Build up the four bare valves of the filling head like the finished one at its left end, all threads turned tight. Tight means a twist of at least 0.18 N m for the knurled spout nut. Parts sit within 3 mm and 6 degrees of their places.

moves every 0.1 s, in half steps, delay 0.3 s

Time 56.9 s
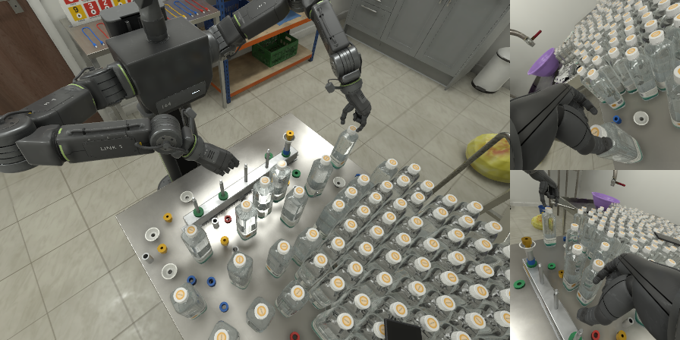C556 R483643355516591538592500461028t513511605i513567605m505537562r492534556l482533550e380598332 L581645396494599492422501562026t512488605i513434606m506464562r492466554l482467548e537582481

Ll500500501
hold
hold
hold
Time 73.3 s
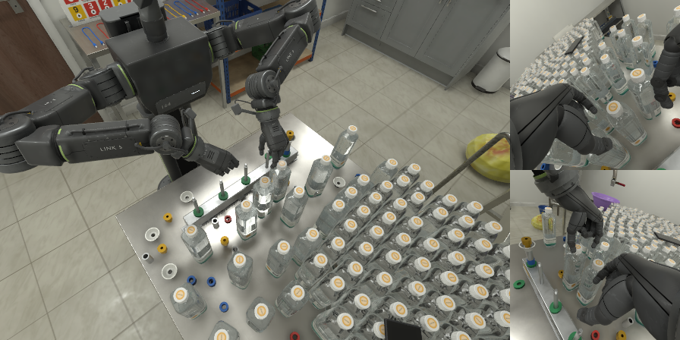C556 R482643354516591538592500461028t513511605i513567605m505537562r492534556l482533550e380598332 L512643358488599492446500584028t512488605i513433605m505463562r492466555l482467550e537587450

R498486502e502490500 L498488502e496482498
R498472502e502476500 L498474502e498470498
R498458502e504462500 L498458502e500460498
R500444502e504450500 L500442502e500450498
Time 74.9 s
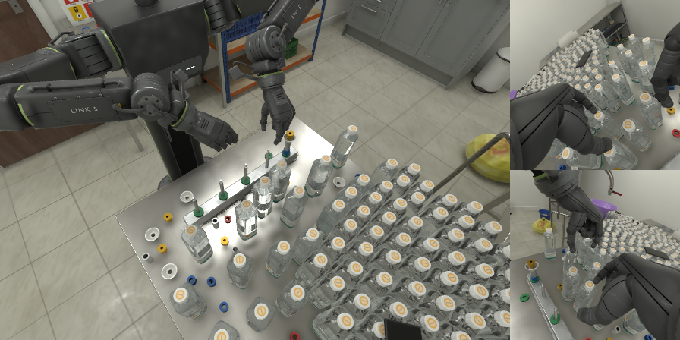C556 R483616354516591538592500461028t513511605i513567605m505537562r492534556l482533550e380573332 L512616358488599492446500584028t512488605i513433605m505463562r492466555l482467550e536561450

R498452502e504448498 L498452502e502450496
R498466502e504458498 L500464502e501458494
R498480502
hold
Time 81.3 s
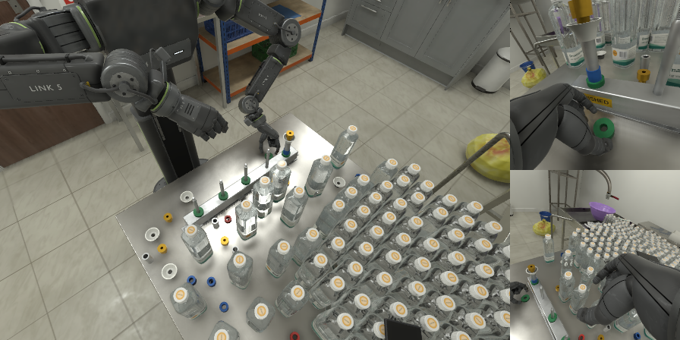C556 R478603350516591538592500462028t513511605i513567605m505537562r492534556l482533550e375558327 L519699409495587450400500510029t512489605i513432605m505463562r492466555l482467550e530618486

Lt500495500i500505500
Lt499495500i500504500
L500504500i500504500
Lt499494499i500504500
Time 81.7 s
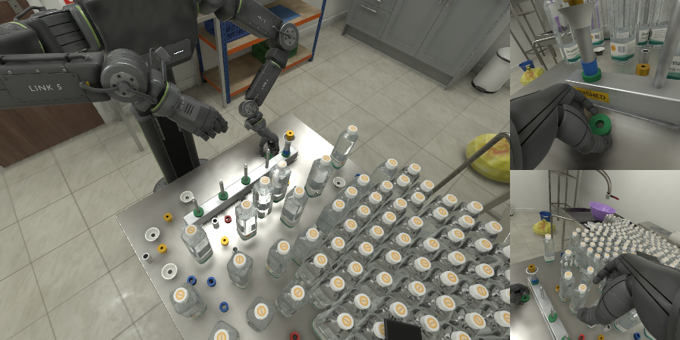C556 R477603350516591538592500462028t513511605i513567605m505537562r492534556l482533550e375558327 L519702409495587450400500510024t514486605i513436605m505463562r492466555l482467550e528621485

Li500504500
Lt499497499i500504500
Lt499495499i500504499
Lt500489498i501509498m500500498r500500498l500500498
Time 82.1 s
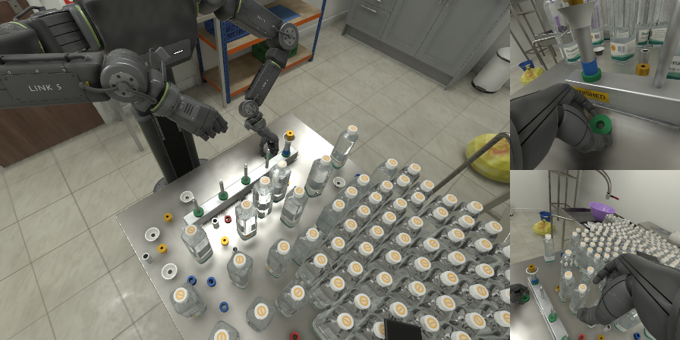C556 R477603350516591538592500462028t513511605i513567605m505537562r492534556l482533550e375558327 L519702408495586450400500510019t514483605i513440605m506463562r492466555l482467550e528621485

Lt500483496i502514496m500500497
Lr500500497
Lm500500497l501500498
L498488500m500500497r500500498
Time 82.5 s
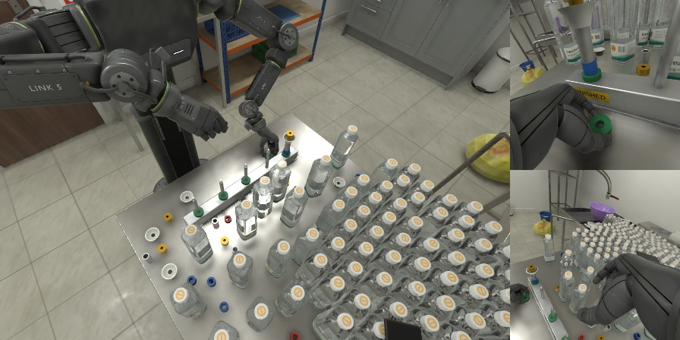C556 R477603350516591538592500462028t513511605i513567605m505537562r492534556l482533550e375558327 L519702408495586450400500510018t514482604i513441605m506463561r492466554l482467549e528621485

L498462500
L500424500t500488498i501512497m500500497r500500498l500500498
L498390502500502498500t501493499i500508499r500500498
L498368498500504498500t501491498i500509498m500500498r500500498l500500498e525436530
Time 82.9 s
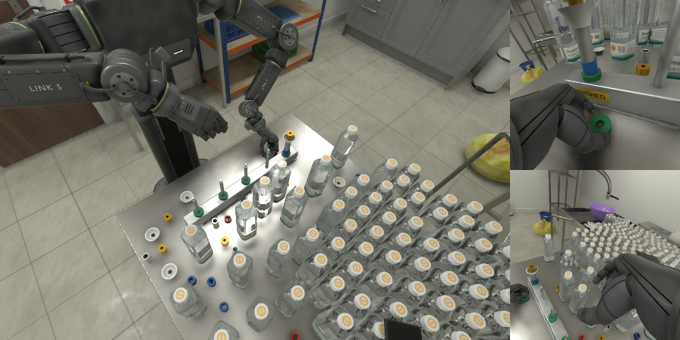C556 R477603350516591538592500462028t513511605i513567605m505537562r492534556l482533550e375558327 L519702408495587450400500510017t514481604i514441605m506463558r492466552l483467547e528621485

L497356492500508500500t501489498i500511498m500500498r500500498l500500498e524430528
L494354480500508500500t501487498i501512497r500499498l500499498e524434518
L493358464500510500500t501486497i502514496m500499498e520448500
L489376439500508500500t501485497e522472470
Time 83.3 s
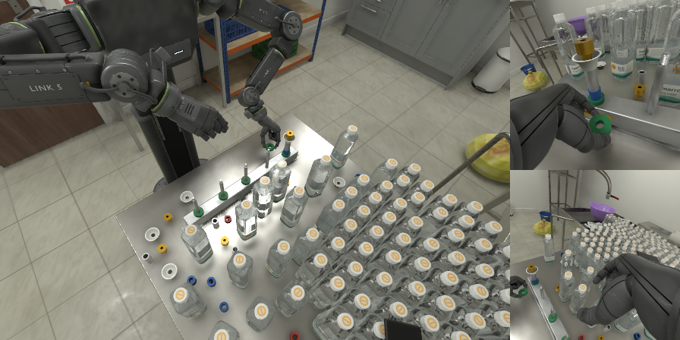C556 R478603350516591538592500462028t513511605i513567605m505537562r492534556l482533550e375558327 L519687408495587450401500510018t513482604i513441605m506463555r492467550l482467545e531614489

L483410411500508500500i502514496r500499499l500499499e520500430
L480450399500508500500e518512404
L482488409e510520407
L487508435e504518429
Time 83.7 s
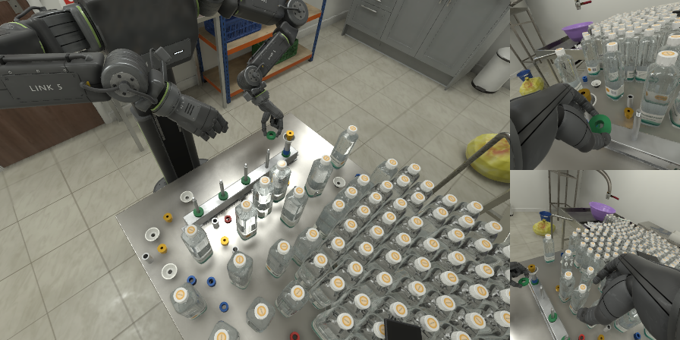C556 R478603350516591538592500462028t513511605i513567605m505537562r492534556l482533550e375558327 L518663402493587451401500515017t514482605i513441605m506462553r492466548l482466543e534605490

L491512465t501486497i502512497r499499500
Lt501491498i502508498
Lt500494499i501506499l500500501
Lm500500501
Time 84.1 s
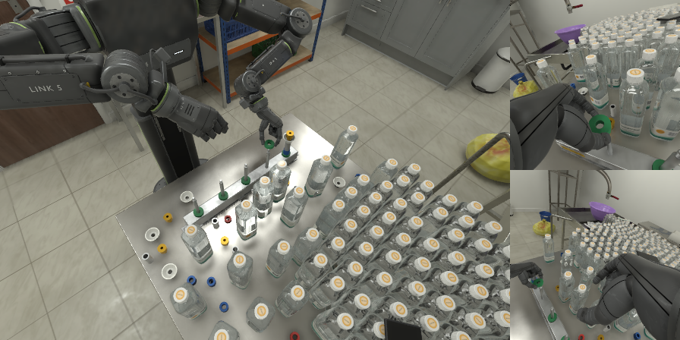C556 R478603350516591538592500462028t513511605i513567605m505537562r492534556l482533550e375558327 L516660388491587452402500518018t514482605i512442605m506462553r492465547l482465543e537608476

Lr500500501
Lm500500502
L498506502
L500514504
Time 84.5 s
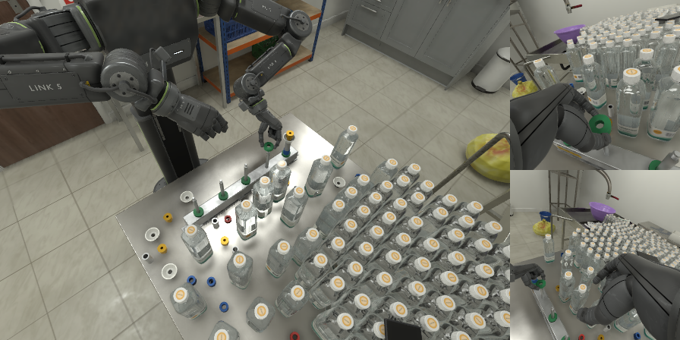C556 R477603350516591538592500462028t513511605i513567605m505537562r492534556l482533550e375558327 L515661387491587451402500518018t514482605i512441605m506462553r491464547l482465543e537609474

L500524504
L498532502
L498536502
L498540502
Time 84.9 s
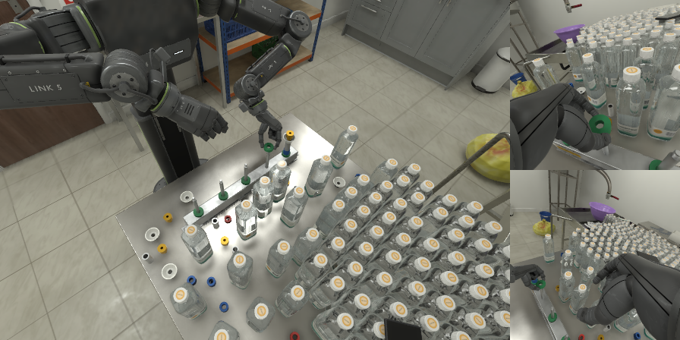C556 R477603350516591538592500462028t513511605i513567605m505537562r492534556l482533550e375558327 L515662387491587451402500518018t514482605i512441605m506462555r491464548l481465543e536609474

L498550502
L498560502
L498570502e489526489
L498572502
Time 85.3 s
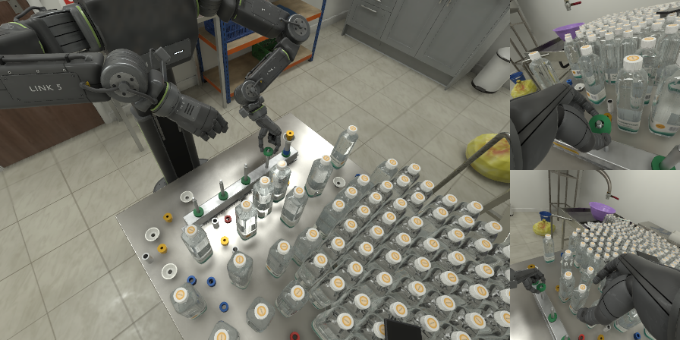C556 R477603350516591538592500462028t513511605i513567605m505537562r492534556l482533550e375558327 L515667387491587451402500518018t514482605i512441605m506462555r491464548l481465543e535612474

L498574502t500493499i501508499l501500501
L498572502t500491498i501509498m500500499l501500500
L498558502t501489498i502511498r500500499
L498540502t501488497i502512497l500500499
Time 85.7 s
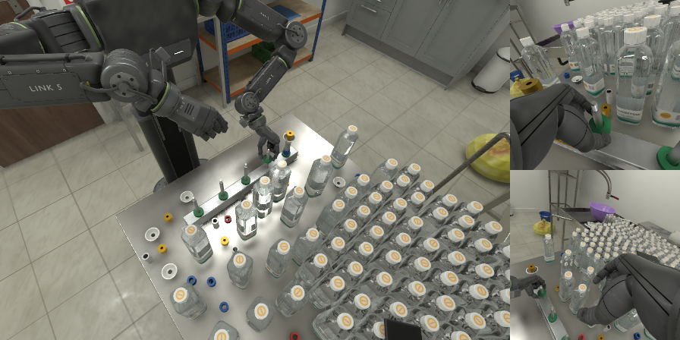C556 R477603350516591538592500462028t513511605i513567605m505537562r492534556l482533550e375558327 L515678387491587451402500518018t513482605i512441605m506462555r491464548l481465543e533616473

L498522502t501490498i502510497m500500499
Lt500494499i501507498
hold
Lt500493499m500500501r500500501l500500501
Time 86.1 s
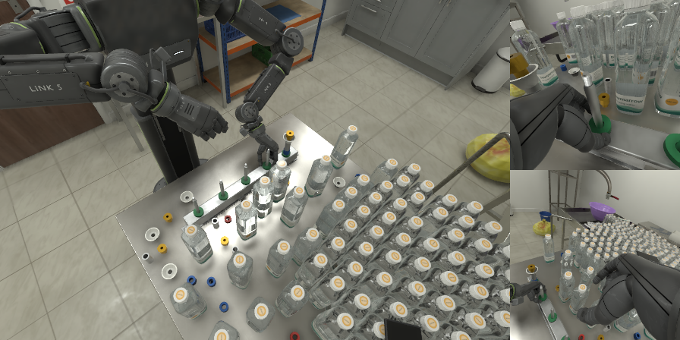C556 R478603350516591538592500462028t513511605i513567605m505537562r492534556l482533550e375558327 L515689387491587451402500518018t513482604i513441605m506462554r491464548l482465543e531621472

Lt500494499
Lt500493499
Lt500496499i500504499
Lt500499500i500501500m500500499r500500499l500500499
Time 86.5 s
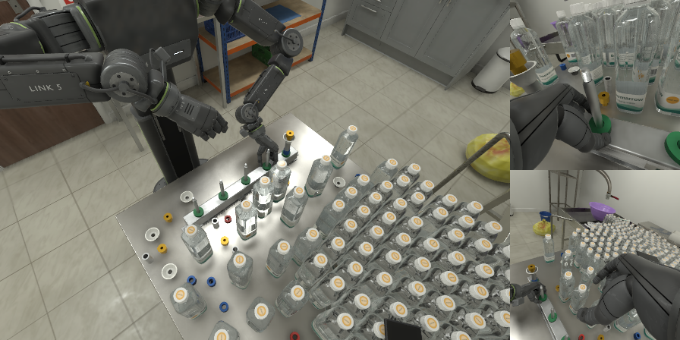C556 R477603350516591538592500462028t513511605i513567605m505537562r492534556l482533550e375558327 L515690387491587451402500518018t514482604i513441605m506462554r491464548l482465543e531621472

L500502500t500501500i500499500
Lt500502500i500498500
L500488506t500502500i500498500
L501460516t500503500i500497500e513474515
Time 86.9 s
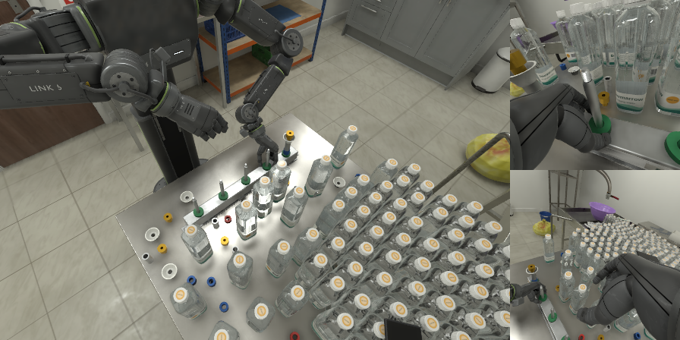C556 R477603350516591538592500462028t513511605i513567605m505537562r492534556l482533550e375558327 L515690387491587451402500518019t514482604i513440605m506462554r491464548l481465544e531621472

L504424528502504498500t499506500i500495500m500501503r500500501l500500501e523454532
L507392540506508496500t499504500m500500505r500502503l501502504e530432546
L510374547511516493500t499502500i500498500m500500505r500501505l501501503e531420556
L516366549517522491500m500500505r500501503e527410560
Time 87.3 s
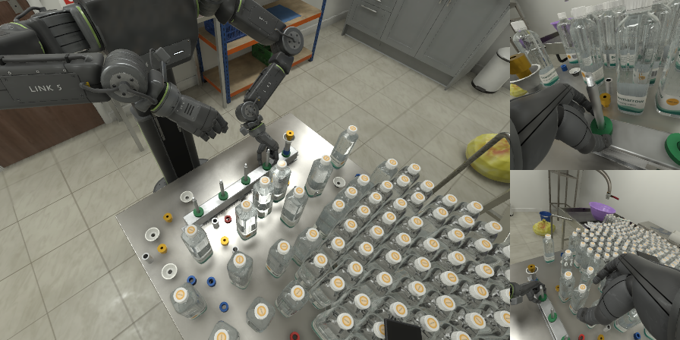C556 R478603350516591538592500462028t513511605i513567605m505537562r492534556l482533550e375558327 L516687388491587451402500518023t514485604i513437605m506462553r491465548l481465543e531620472

L528370548523530488500m500501504r500500502l501501502e522402566
L544376543525534488500t500499500m500501503r500500502l501501503
L565390535527536486500
L585406527529538486500r500500502
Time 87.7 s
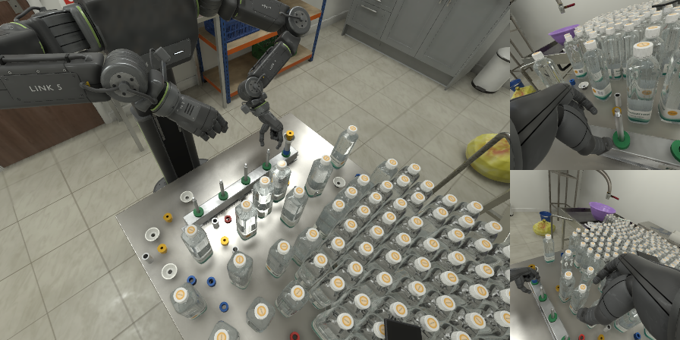C556 R477603350516591538592500462028t513511605i513567605m505537562r492534556l482533550e375558327 L517670394491589456403502525027t513488604i513434605m506463559r491466552l482466546e536608481

L604426517529538486500m500500501r500500502l500500501
L617446508529538486500l500500501
L629464501527536486500
L634478497527534486500
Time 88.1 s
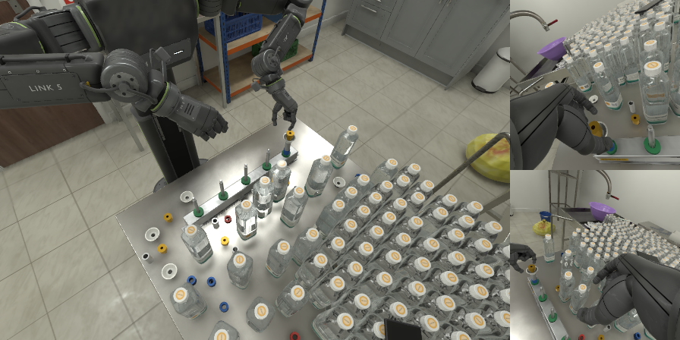C556 R478603350516591538592500462028t513511605i513567605m505537562r492534556l482533550e375558327 L529650401491596475411504546026t513487604i513434605m506464562r492466554l482467549e537593492

L640488494523532486500
L642492492519526486500
L644494494515520489500
L642494494
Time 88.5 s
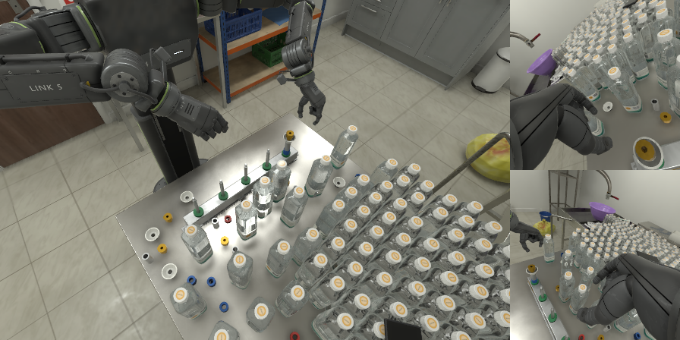C556 R478603350516591538592500462028t513511605i513567605m505537562r492534556l482533550e375558327 L550645402495600492423501564026t513487604i513434605m506464562r492466555l482468550e537587496

L632496495e514496455
L612496495
L582496497
L546498500
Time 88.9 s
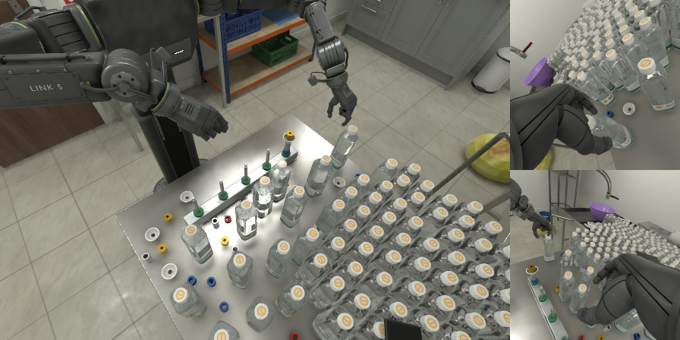C556 R478603350516591538592500462028t513511605i513567605m505537562r492534556l482533550e375558327 L574644401499600500430499572026t513487604i513434605m506464563r492466555l482467550e538587491

L518500500
hold
hold
hold
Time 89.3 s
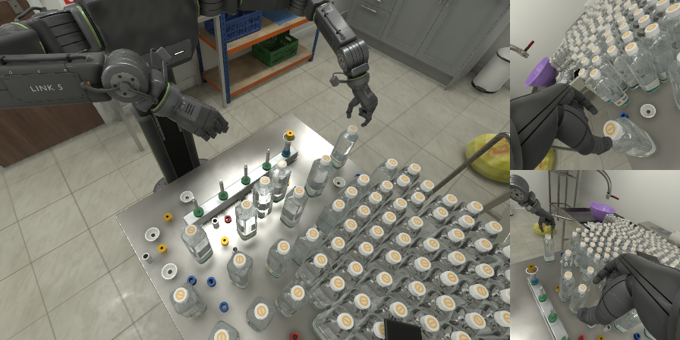C556 R478603350516591538592500462028t513511605i513567605m505537562r492534556l482533550e375558327 L587644400499600500430499572026t513487604i513434605m506464563r492466555l482467550e540586485

hold
hold
hold
hold
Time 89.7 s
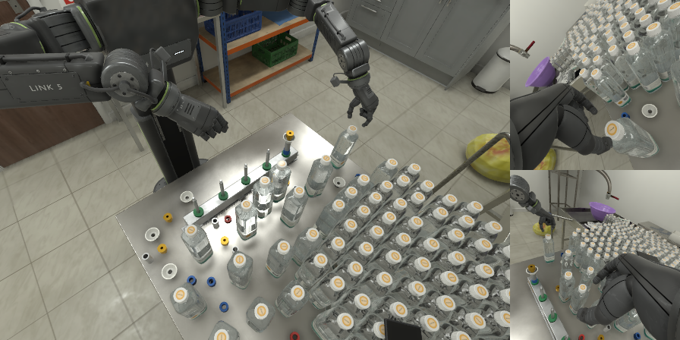C556 R478603350516591538592500462028t513511605i513567605m505537562r492534556l482533550e375558327 L587644400500600500430500572026t513487604i513434605m506464563r492466555l482467550e540587485

hold
L496516500
L496534500
L494548500
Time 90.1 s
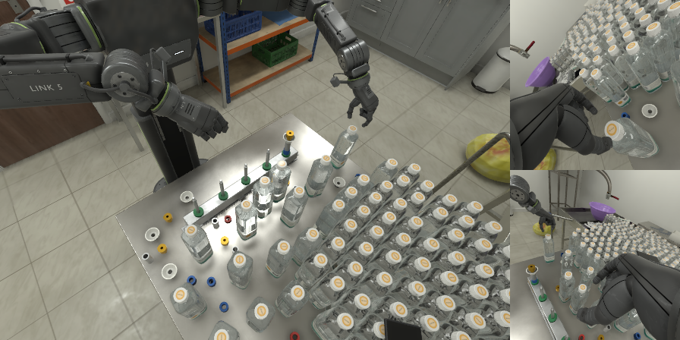C556 R478603350516591538592500462028t513511605i513567605m505537562r492534556l482533550e375558327 L587644400500600500430500572026t513487604i513434605m506464563r492466555l482467550e540587485

L496548500
L496540502
L496530502t500497500i500502500
L496520502t500495500i500505500
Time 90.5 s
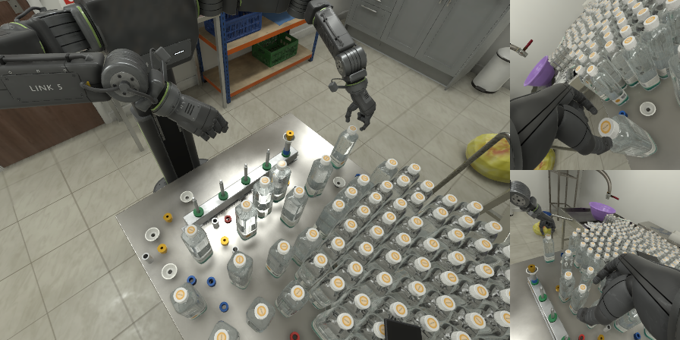C556 R478603350516591538592500462028t513511605i513567605m505537562r492534556l482533550e375558327 L587649400500600500430500572026t513487604i513434605m506464563r492466555l482467550e540588484

L496512500
Lt500496500i500504500
Lt500496500i500504500
Lt500496500i500504500
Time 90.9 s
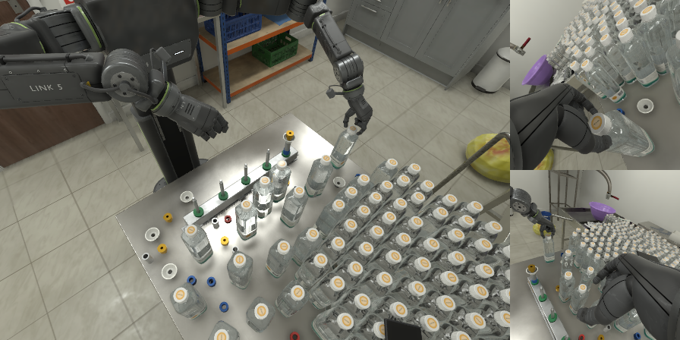C556 R478603350516591538592500462028t513511605i513567605m505537562r492534556l482533550e375558327 L587654400500600500430500572021t513484605i513437605m506464563r492466555l482467550e540590483

Lt500496500i500501500
Lt500496499i501504499
Lt501484495i502516495m500500498r500500498l500499499
L498496500t502473490i504527490m500500497l501500498
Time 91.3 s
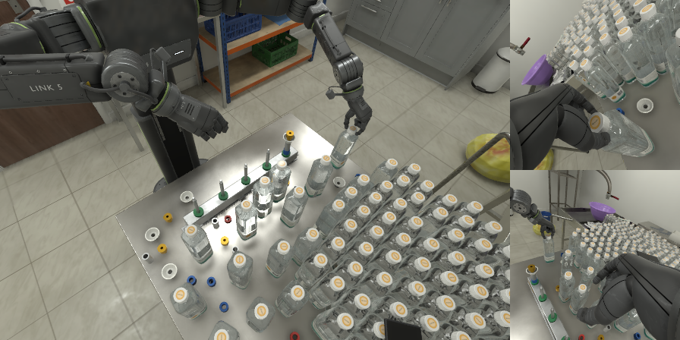C556 R478603350516591538592500462028t513511605i513567605m505537562r492534556l482533550e375558327 L587655400500600500430500572016t513481605i513440605m506464563r492466555l482467550e540590483

L498490500t503470488i505530488r500500497
L494484499t503470488m500500497l501500498
L488482497i504529487m500500497r500500498l500500498
L477482492r500500498l500500498
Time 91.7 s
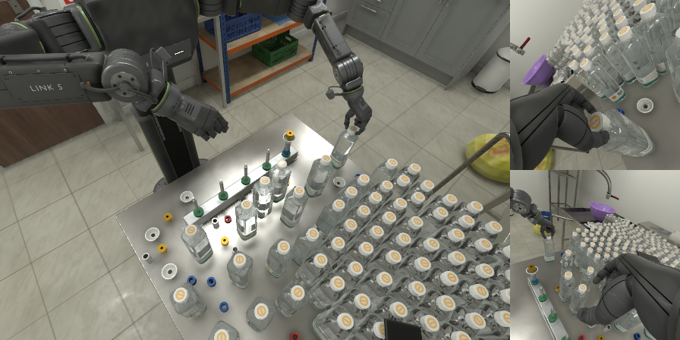C556 R478603350516591538592500462028t513511605i513567605m505537562r492534556l482533550e375558327 L587655400500600500430500572013t513478604i514442605m506464560r492466554l482467548e540590483

L465486485m500500497r500500498l500500498
L454488478
L445490470m500500497r500500498l500499498
L439492467
